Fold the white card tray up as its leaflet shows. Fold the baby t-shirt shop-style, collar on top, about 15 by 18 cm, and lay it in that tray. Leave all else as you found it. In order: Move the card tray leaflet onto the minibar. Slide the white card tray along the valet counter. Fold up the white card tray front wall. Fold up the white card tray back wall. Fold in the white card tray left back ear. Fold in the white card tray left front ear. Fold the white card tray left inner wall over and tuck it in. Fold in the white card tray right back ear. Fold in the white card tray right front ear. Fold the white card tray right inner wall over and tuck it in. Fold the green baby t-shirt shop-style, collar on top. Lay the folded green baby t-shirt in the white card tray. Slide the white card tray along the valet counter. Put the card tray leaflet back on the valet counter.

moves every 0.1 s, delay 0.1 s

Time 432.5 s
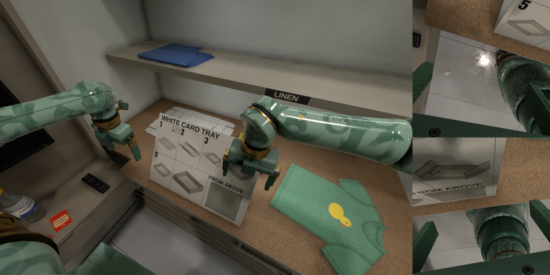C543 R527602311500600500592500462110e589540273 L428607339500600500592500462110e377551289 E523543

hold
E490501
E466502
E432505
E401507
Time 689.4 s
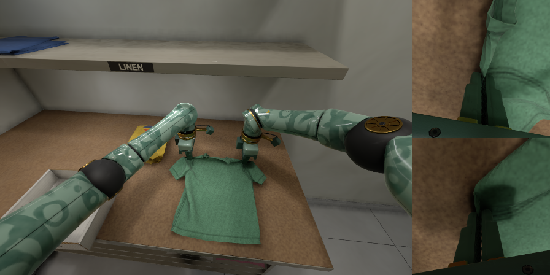C540 R537627357500600505491505400004e570545294 L482628361500600505491505400003e442575299 E506540

hold
hold
L500499500
hold
R501499502501500500516 L500499503501500500517
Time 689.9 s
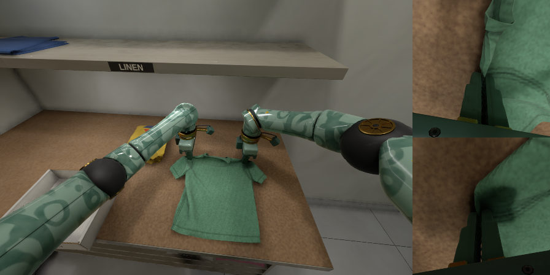C540 R537627357500600505492505400004e570546294 L482628362500600505491505401003e442575299 E506540

R501499507 L500499507502500500500
R501499511503501499522 L501499510503500500520
R501499512504500499500 L501499512504500499500
R501499512505500499500 L501498512504500499500
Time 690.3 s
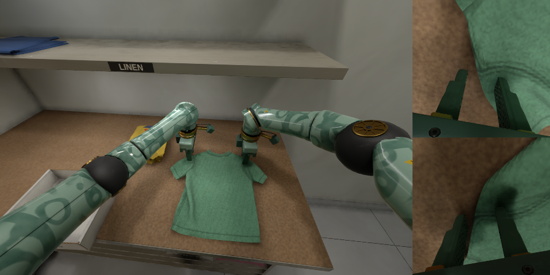C540 R538627361501600509491509401033e567547294 L482628366501600509491509401034e444574300 E506540

R501498510505500500500 L502497511505500500500
R500494508504500500500 L502494508505500500500
R500488505503500500500 L501489504
R500483499502500500504 L498483498502500500504
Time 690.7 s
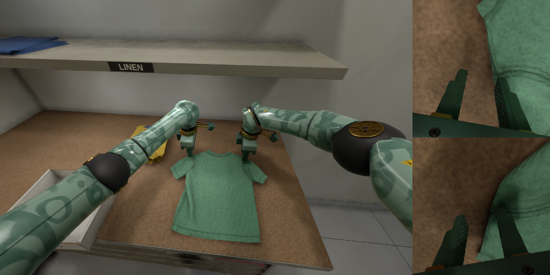C540 R538624365501599514491514401033e567546294 L483625370501599515491515401034e444572301 E506540

R502479491 L496479492
R503482489 L495482490
R502490493
hold
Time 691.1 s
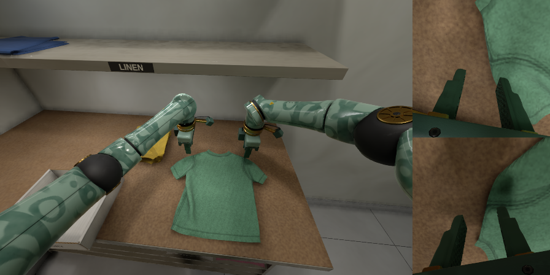C540 R539618362501599515491515402037e573539294 L481619367501599516491516402038e439573301 E506540

R499500500500500500500
hold
hold
L500499499
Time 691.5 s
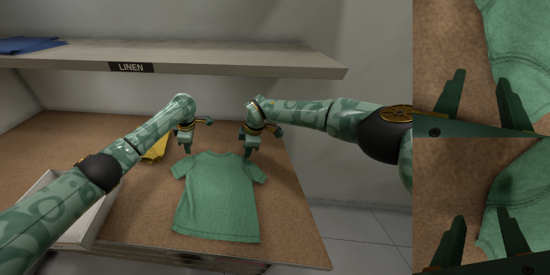C540 R539618362501599515491515402037e573539294 L481619367501599515491515402038e440573300 E506540

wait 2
R500499497500499500500 L499499499500498500500
R499499494499497500500 L499499498499496499500
R498498489498495499500 L498498496499492499500
R496498484498492499500 L496498495498488499500
